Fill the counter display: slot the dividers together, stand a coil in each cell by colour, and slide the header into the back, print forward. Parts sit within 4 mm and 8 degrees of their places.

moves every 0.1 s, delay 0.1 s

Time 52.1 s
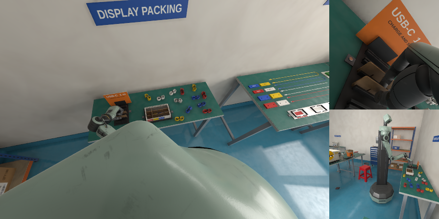C559 R409691355522596517494484598000t520545649i522568650m508553589r487548579e473653268 E556559

Rt500505500i501495500
Rt501506498i501494498r500500499
Rt502512495i502488495m500500496r500500497
Rt502518492i503483492r500500496
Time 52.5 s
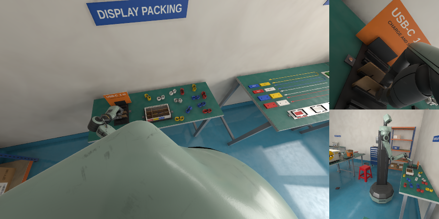C559 R409691355522596517494484598000t519547649i522565651m508553589r487548579e472653268 E556559

Rt502517493
R500497500t502518493i503483493m500500496r500500497
R500493500t502517494m500500496r500500497
R500487500r500500497
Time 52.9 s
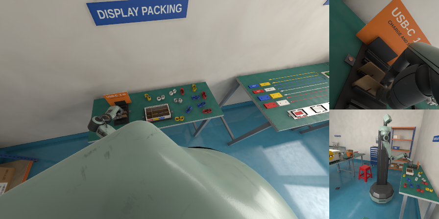C559 R409690355522596517494484598000t519549648i522564650m508553583r487548575e472653268 E556559

R500481500m500500496r500501497
R506476501500496500500r500501497
R516473503499487500500
R529476506498480501500m500501497r500501497
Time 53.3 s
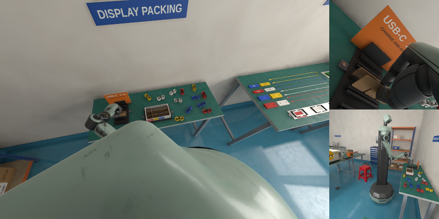C559 R411681355521596518489484598000t519549648i522564650m508553579r487549571e476654268 E556559

R540483509497477501500
R545489510496476502500
R543493508496477502500m500500499r499502499
R542494506496478502500
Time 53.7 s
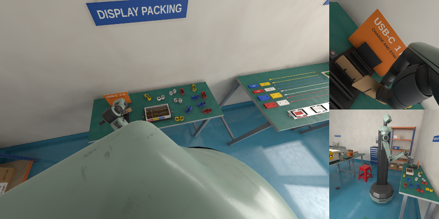C559 R427674359512597519455488589000t519549648i522564650m508554577r487550568e491658265 E556559

R541495505496479502500
R541495504496480503500
R541495504497480503500
R541494504498479503500
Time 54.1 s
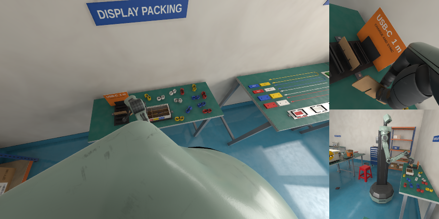C559 R445672361502599516430490570000t519549648i522564650m508554576r486552568e500659266 E556559

R543496503500477502500
R545499504502476502500
R546501504503475501500
R545501503506473500500
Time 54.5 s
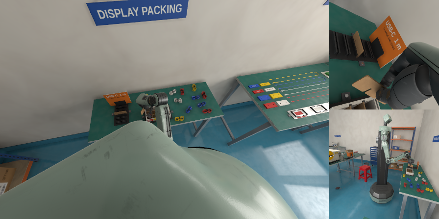C559 R465670363492598518410486541000t519549648i522564650m508554576r486552568e507658271 E556559

R543502503507472500500
R535512502505474499500
R524521502503479499500
R512518501501488499500
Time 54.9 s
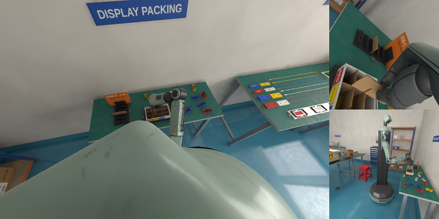C559 R481673364484596523401483501000t519549648i522564650m508554576r486552568e513656278 E556559

R503510500
hold
hold
R500500500
